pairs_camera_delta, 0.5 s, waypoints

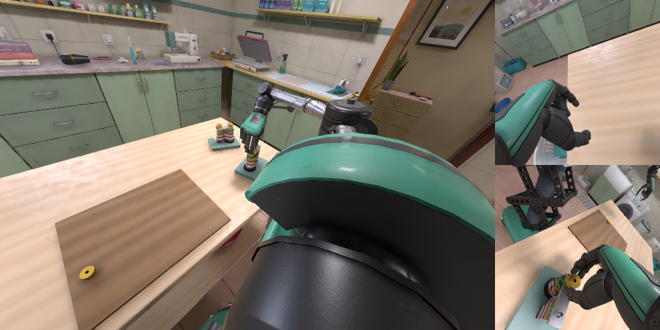R 21 -66 668, -13 77 63, -44 52 -73, 23, tips 15 28 124, 23 66 126, 7 66 125, -10 40 66, -21 39 59. L -606 243 56, 1 61 79, 87 39 -31, 31, tips 15 -15 124, 15 -79 125, 6 -44 74, -10 -40 66, -21 -39 60. Base. Head -61 36. Camera 1294, 12 -76 -63

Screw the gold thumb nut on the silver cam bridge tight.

R: position x=+2 y=+1 z=+0 rotation rx=+0.1 ry=+0.0 rz=-0.8 grip=-19 thumb thumb_x=+2 thumb_y=+21 thumb_z=-6 index index_x=-1 index_y=-10 index_z=-3 middle middle_x=-1 middle_y=-9 middle_z=-4 ring ring_x=+0 ring_y=+0 ring_z=-4 little little_x=+1 little_y=+0 little_z=-3 | L: position x=+1 y=+0 z=-1 grip=+1 middle middle_x=+0 middle_y=+0 middle_z=+0 ring ring_x=+0 ring_y=+0 ring_z=+0 little little_x=+0 little_y=+0 little_z=+0 | base forward=+0 left=+0 turn_left=+0.0 | head pan=+0.2 tilt=+0.0
